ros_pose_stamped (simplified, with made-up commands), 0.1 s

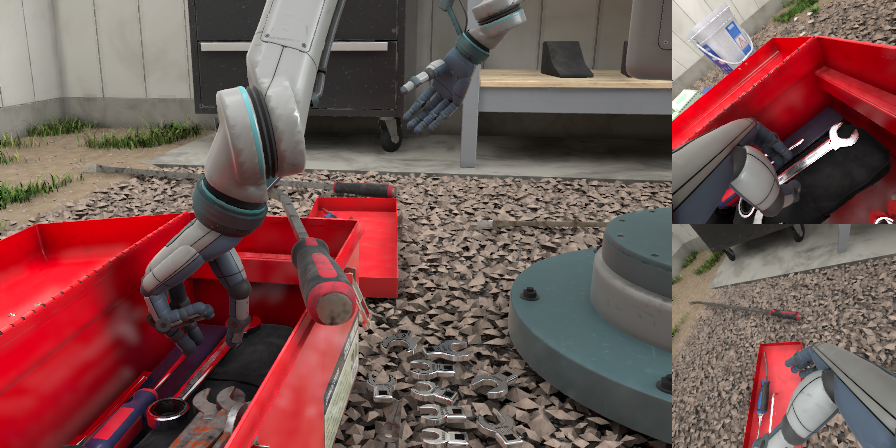R 580 -148 253, 46 71 -54, 40 -71 -59, 93, tips 15 -10 122, 21 103 119, 4 105 123, -13 105 119, -28 101 98. L 374 522 102, -12 -14 -98, -89 -42 17, 29, tips 15 -25 122, 23 -69 123, 6 -70 123, -9 -32 78, -18 -32 70. Camera -96 908 391, 60 -75 -28, -78 -63 -1
right_pose: {position: {x: 0.5804, y: -0.1483, z: 0.2531}, orientation: {x: -0.873, y: -0.098, z: -0.303, w: 0.371}}
right_gripper: {position: 0.0931}
right_thumb: {thumb_x: 0.0148, thumb_y: -0.0097, thumb_z: 0.1220}
right_index: {index_x: 0.0213, index_y: 0.1034, index_z: 0.1191}
right_middle: {middle_x: 0.0039, middle_y: 0.1051, middle_z: 0.1229}
right_ring: {ring_x: -0.0125, ring_y: 0.1054, ring_z: 0.1195}
right_little: {little_x: -0.0284, little_y: 0.1015, little_z: 0.0984}
left_pose: {position: {x: 0.3737, y: 0.5218, z: 0.1020}, orientation: {x: 0.842, y: -0.531, z: -0.014, w: 0.094}}
left_gripper: {position: 0.0294}
left_thumb: {thumb_x: 0.0151, thumb_y: -0.0252, thumb_z: 0.1218}
left_index: {index_x: 0.0235, index_y: -0.0694, index_z: 0.1230}
left_middle: {middle_x: 0.0063, middle_y: -0.0697, middle_z: 0.1228}
left_ring: {ring_x: -0.0086, ring_y: -0.0318, ring_z: 0.0780}
left_little: {little_x: -0.0184, little_y: -0.0321, little_z: 0.0702}

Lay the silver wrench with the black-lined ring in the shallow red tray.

right_pose: {position: {x: 0.5804, y: -0.1482, z: 0.2531}, orientation: {x: -0.873, y: -0.098, z: -0.303, w: 0.370}}
left_pose: {position: {x: 0.3745, y: 0.5234, z: 0.0960}, orientation: {x: 0.842, y: -0.531, z: -0.015, w: 0.094}}
left_gripper: {position: 0.0299}
left_thumb: {thumb_x: 0.0152, thumb_y: -0.0247, thumb_z: 0.1218}
left_index: {index_x: 0.0235, index_y: -0.0697, index_z: 0.1230}
left_middle: {middle_x: 0.0064, middle_y: -0.0700, middle_z: 0.1228}
left_ring: {ring_x: -0.0087, ring_y: -0.0320, ring_z: 0.0778}
left_little: {little_x: -0.0180, little_y: -0.0320, little_z: 0.0706}
